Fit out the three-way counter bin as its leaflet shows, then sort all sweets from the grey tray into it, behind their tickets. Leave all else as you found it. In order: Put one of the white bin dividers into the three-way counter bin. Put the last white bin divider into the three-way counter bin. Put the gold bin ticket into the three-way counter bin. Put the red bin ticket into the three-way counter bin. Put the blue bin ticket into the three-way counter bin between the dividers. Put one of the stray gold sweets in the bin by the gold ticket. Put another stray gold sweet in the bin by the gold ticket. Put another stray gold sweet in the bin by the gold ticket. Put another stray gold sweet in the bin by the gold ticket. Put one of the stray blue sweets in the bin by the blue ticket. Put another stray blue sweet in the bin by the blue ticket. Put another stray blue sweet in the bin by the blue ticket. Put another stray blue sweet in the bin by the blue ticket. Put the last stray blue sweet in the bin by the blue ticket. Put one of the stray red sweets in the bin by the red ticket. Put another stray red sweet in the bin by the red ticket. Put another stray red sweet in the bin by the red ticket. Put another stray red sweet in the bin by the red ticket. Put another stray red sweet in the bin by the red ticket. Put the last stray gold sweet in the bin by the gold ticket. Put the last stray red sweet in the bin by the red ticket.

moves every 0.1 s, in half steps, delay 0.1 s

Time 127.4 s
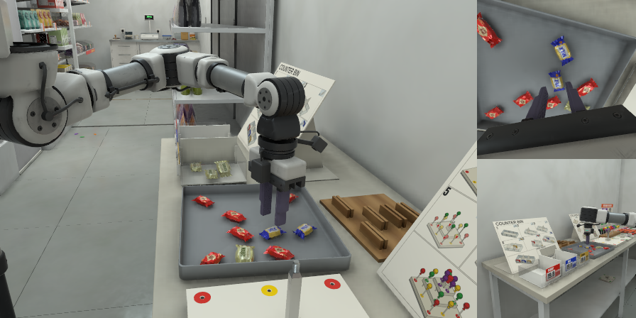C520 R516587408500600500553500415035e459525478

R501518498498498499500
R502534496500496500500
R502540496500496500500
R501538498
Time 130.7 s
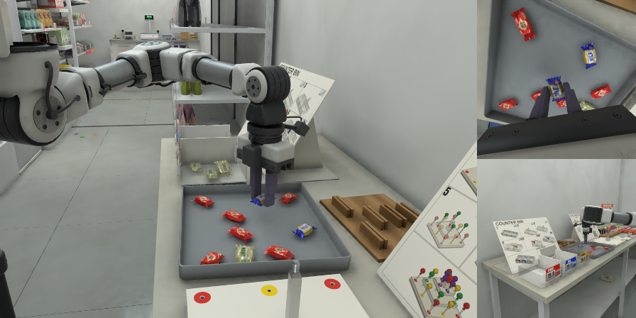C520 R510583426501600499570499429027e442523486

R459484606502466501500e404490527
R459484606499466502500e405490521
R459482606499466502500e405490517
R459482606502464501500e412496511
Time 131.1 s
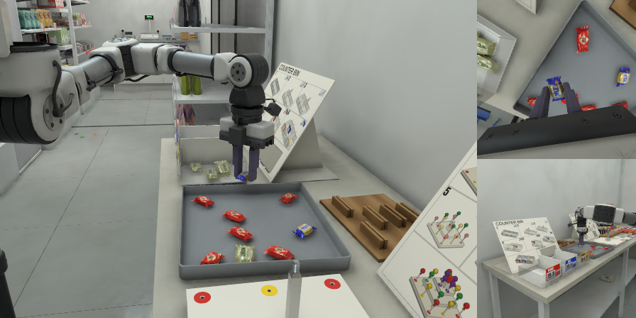C520 R501579448500600499585499448027e422522492

R459482606502464501500e416496506
R459484606502466501500
R459484606500466500500
R460484605500466500500
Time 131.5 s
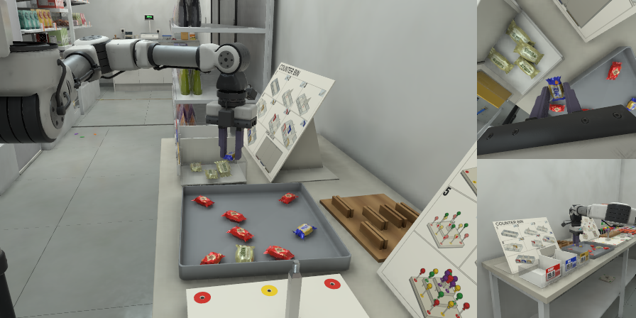C520 R493576470500600500596500471027e405521492

R459482606502466501500
R459482606502466501500
R459482606502466501500
R459484606502466501500
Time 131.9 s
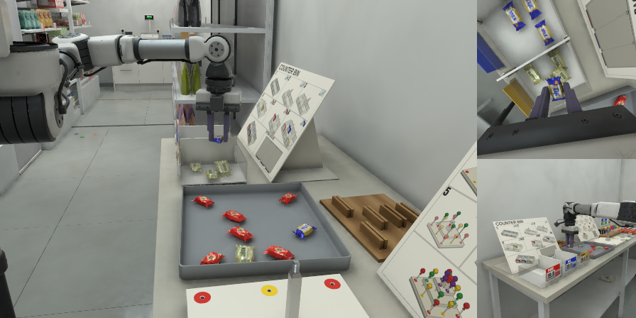C520 R484572493500600500600500496027e394520491

R460490603502468501500
R468516582500474500500
R478544558500480500500
R489560530
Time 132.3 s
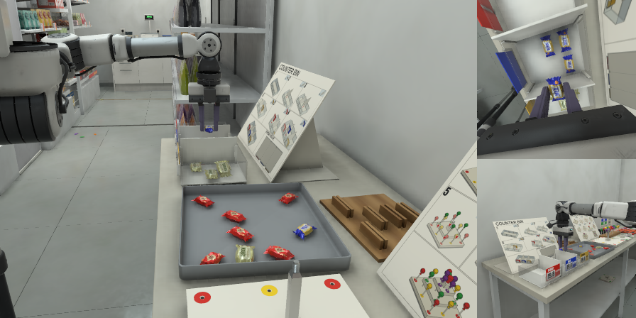C520 R478575510500600500599500515027e390522490

R498562510
R500562500
R501562498
R501556498
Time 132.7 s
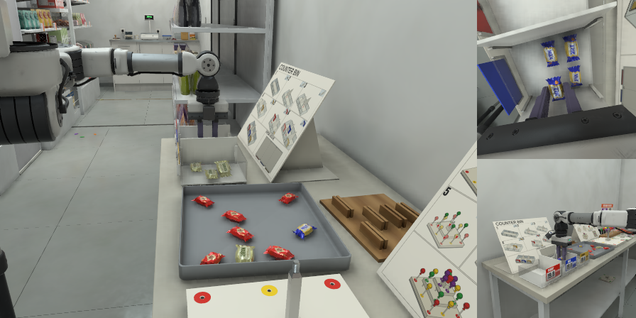C520 R477588512500600500599500517027e389528491

R501548498
R500528500
hold
R500500500
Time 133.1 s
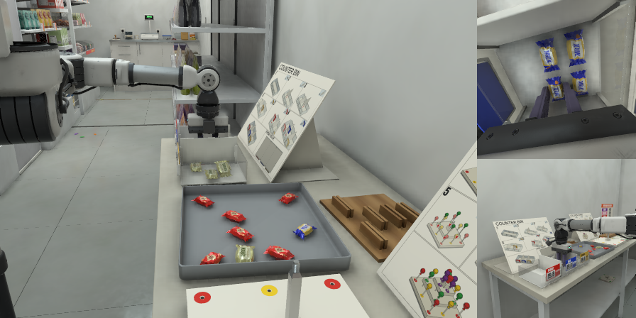C520 R477594512500600500599500517027e389531491

hold
R500500500500500500510
R500500500500500500508
hold
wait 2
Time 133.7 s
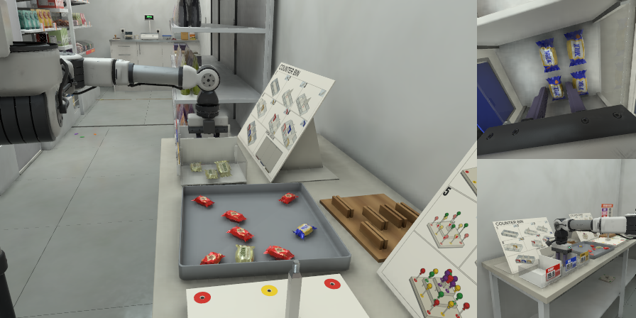C520 R477594512500600500599500517035e389531491

hold
R500496500
R500478500
R500454500
R501428498
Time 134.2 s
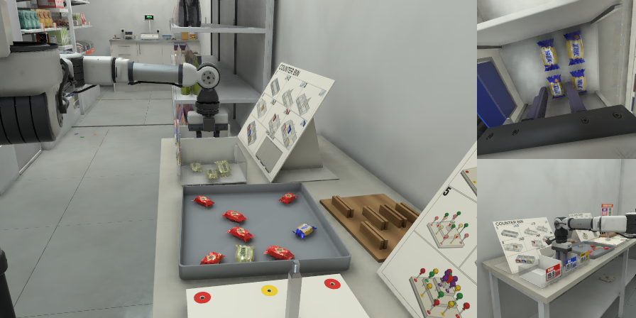C520 R477590512500600500599500517035e389529491

R502410495
R517414472500508500500
R532430444500516500500
R544464421500522500500
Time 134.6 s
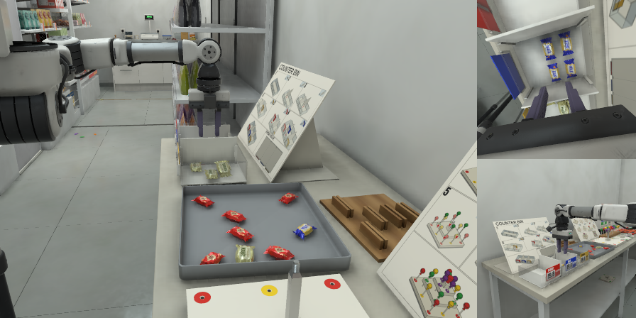C520 R480573506500600500599500511035e391520491

R552494409500524500500
R554512404499524502500
R554514404499526502500
R554514404500526500500
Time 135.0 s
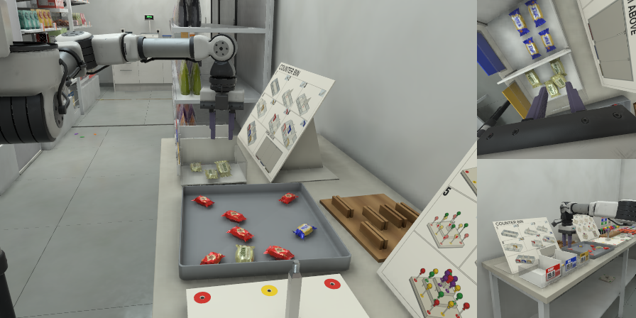C520 R491573486499600501600501493035e402519492

R554514404498526499500
R554516404498526499500
R554516404500526500500
R554514404500526500500
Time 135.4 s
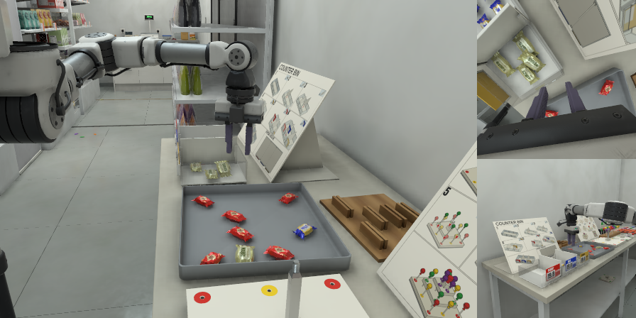C520 R502576466499600501597501475035e416520492

R554512404498524499500
R554514404498524499500
R554514404500526500500
R554514404501526498500
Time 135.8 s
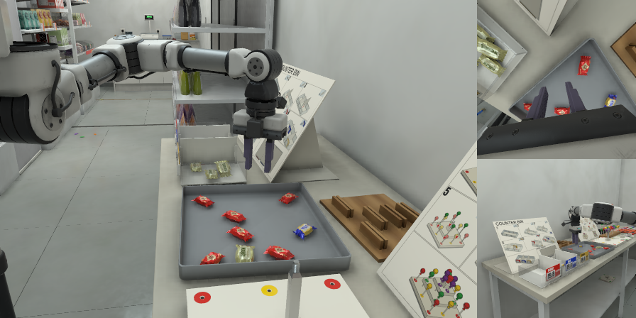C520 R514579445499600500591501457035e435520489

R554514404501526498500
R553514406498526499500
R553514406498526499500
R552514409500524500500
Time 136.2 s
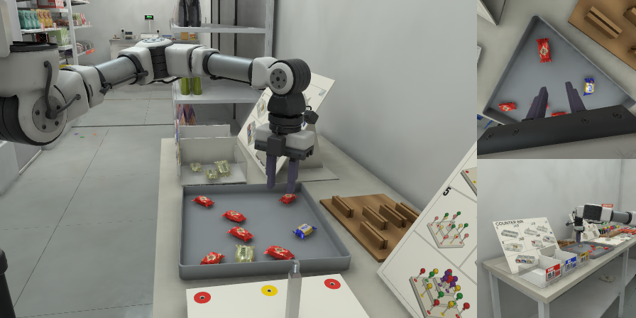C520 R525582425500600500581500441035e453522481

R547514416500522500500
R534520439500516500500
R521524463499510497500
R509518484
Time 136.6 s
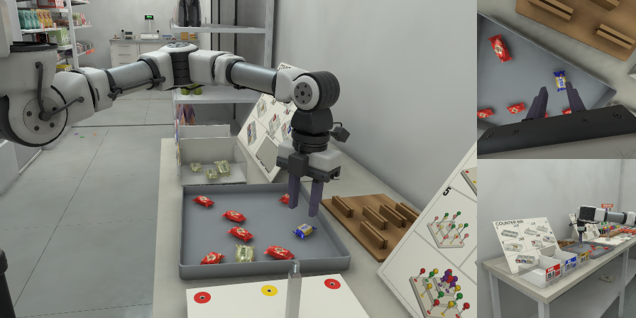C520 R532586412500600500573500432035e466524473

hold
R500500500500500500500
R500500500
R500502500500500500503
R499518497
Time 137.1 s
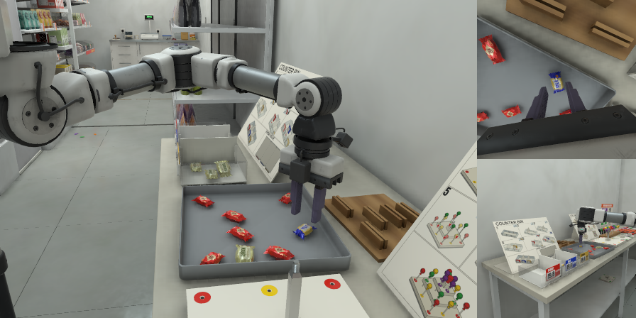C520 R532587411500600500573500431035e466525472

R500532496499500502500
R500540496
R500536500
R500522500
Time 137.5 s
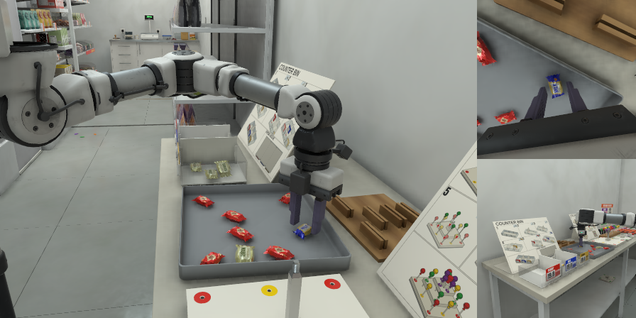C520 R532594411499600500573500431038e467528472

R500508500
hold
hold
R500500500500500500486
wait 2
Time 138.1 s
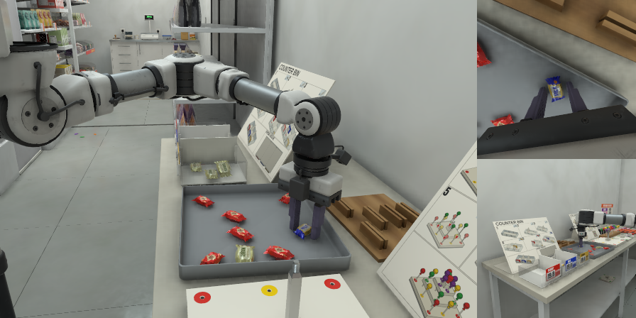C520 R532595411499600500573500431033e467529472

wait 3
R500500500500500500497
R500500500500500500497
R500500500500500500497
hold
R500500500500500500497
R500500500500500500497
R500500500500500500497
R500500500500500500497
R500500500500500500497
R500500500500500500497
R499488502500500500497e497500503
R498468504500500500497e494490504
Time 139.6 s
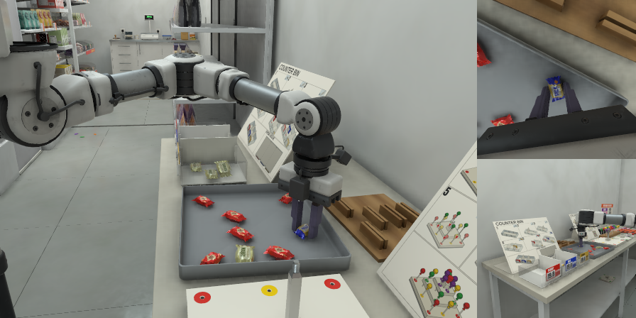C520 R532595411499600500573500431027e467529472

R492444512500498500500e485474509
R483426528500494500500e469464519
R472426549500488500500
R457442571500482500500
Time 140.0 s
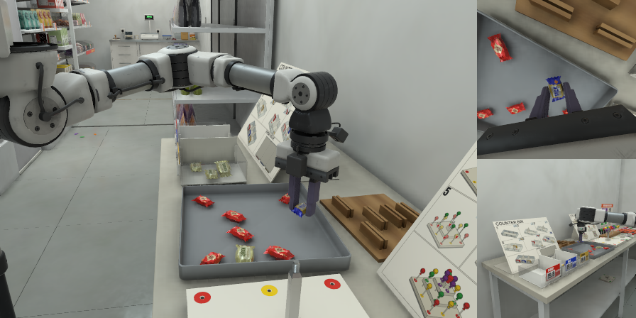C520 R529581416500600500576500435027e461523476

R448464586500480500500
R443482593499478502500
R440492594499478502500
R442492595502478501500
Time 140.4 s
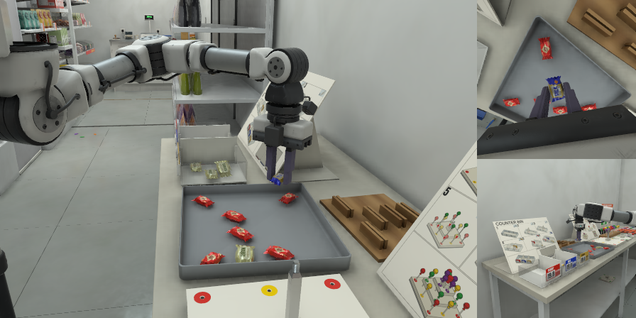C520 R518576435500600499585500447027e443520486

R442492595502478501500
R443492593500478500497
R442494595500478500497
R442494595500478500497
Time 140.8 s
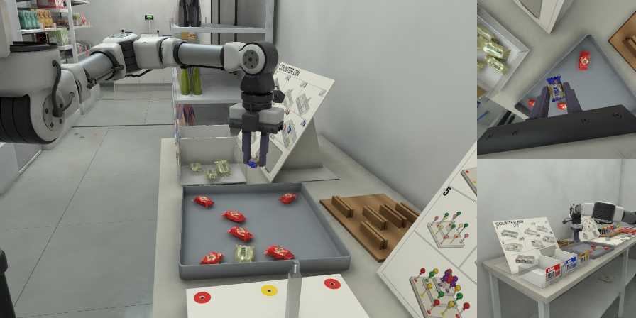C520 R506574455501600500592499461027e423519491

R442492595499478502497
R442492595499478502497
R442492595502478501497
R442494595502478501500
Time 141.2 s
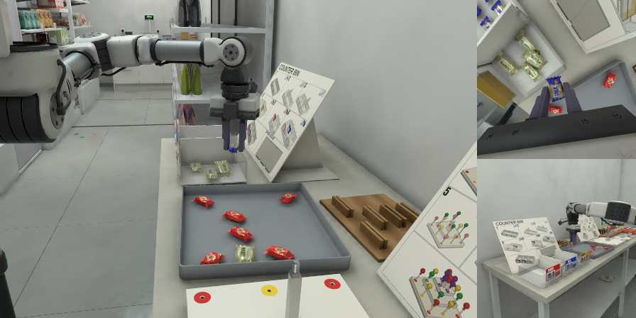C520 R494573475500600500597500476027e405520492

R442494595502478501497
R442494595500478500500
R442492595500478500497
R442492595500478500497
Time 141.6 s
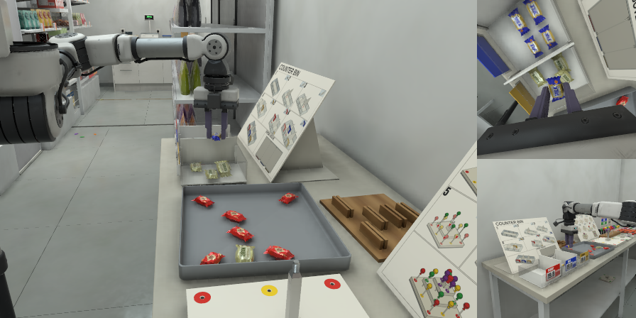C520 R482571495500600500600500492027e392520491

R443498593502478501500
R443508593502478501500
R445526589502480501500
R451548581500482500500
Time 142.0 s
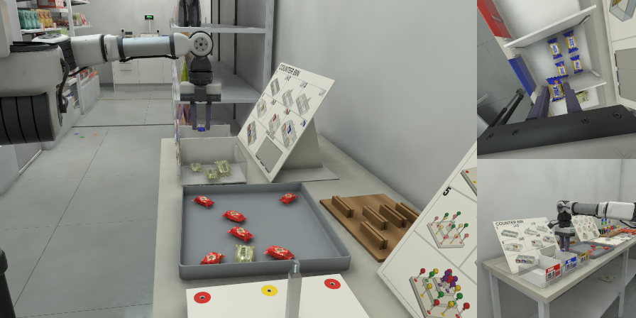C520 R470573514500600500600500508027e384522489

R461570563500484500500
R475584541500490500500
R486582522502494501500
R493566510e499538502
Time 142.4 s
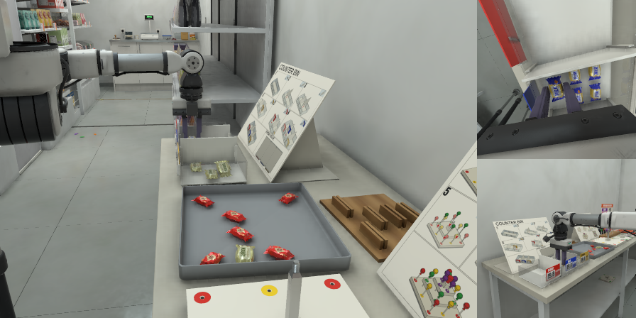C520 R464589524500600500599500516027e381530489

R498542504
hold
R500502500
hold
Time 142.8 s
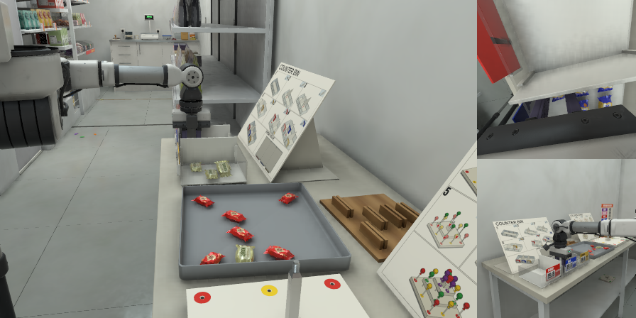C520 R464594525500600500599500516027e381533489

hold
R500500500500500500510
R500500500500500500508
hold
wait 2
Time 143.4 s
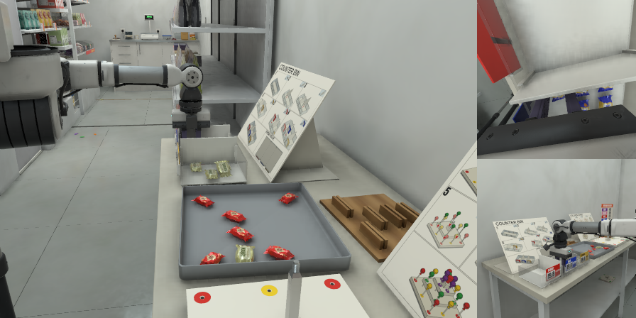C520 R464595525500600500599500516035e381533489

hold
R501488498
R501468498
R502444495500498500500
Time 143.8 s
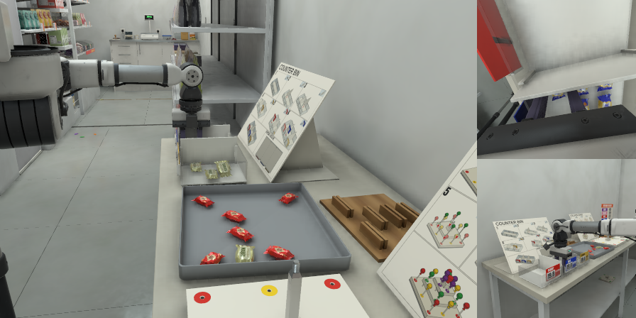C520 R464592525500600500599500516035e381532489

R505424485500496500500
R507416466500492500500
R509420445500486500500
R514436425500482500500
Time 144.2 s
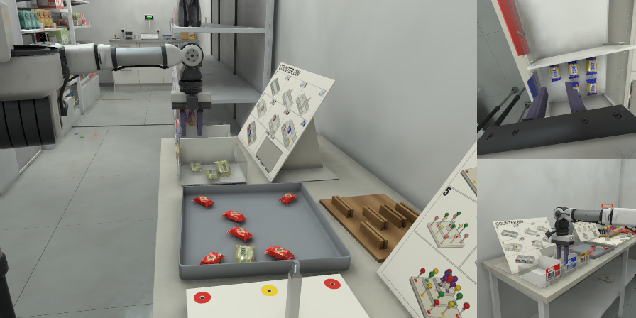C520 R465575518500600500598500522035e380523488

R519460410500478500500
R519484399498476499500
R520500397498474499500
R520510397500474500500
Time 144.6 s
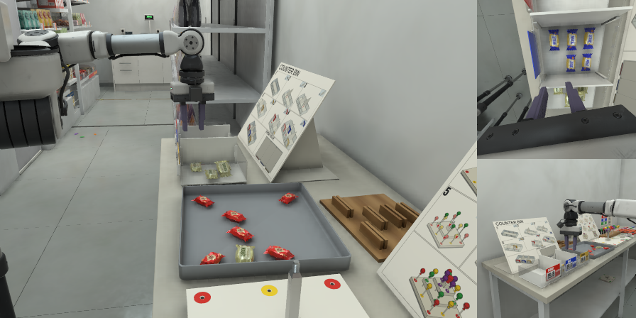C520 R469570498500600501592499538035e379518486

R521514395500476500500
R521516395498476499500
R521516395498474499500
R521516395497474501500
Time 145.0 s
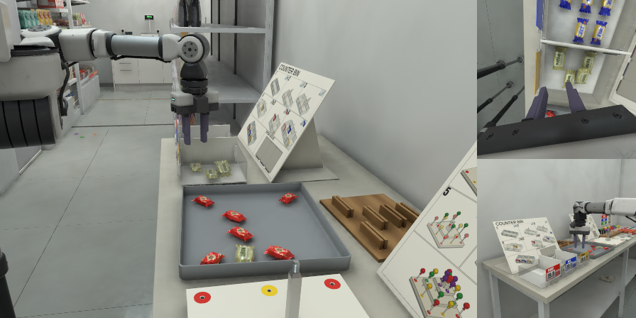C520 R473574476500600501584499554035e383515487

R521514395498474499500
R520514397500476500500
R520514397500476500500
R519522403498476499500
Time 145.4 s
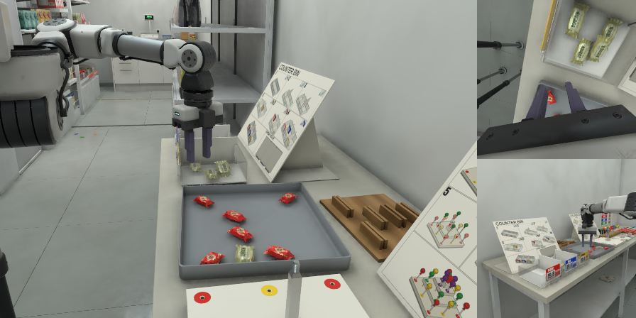C520 R477577454500600501573499568035e394511488

R516536415498478499500
R512544440498484499500
R507546466
R501534487500498500500
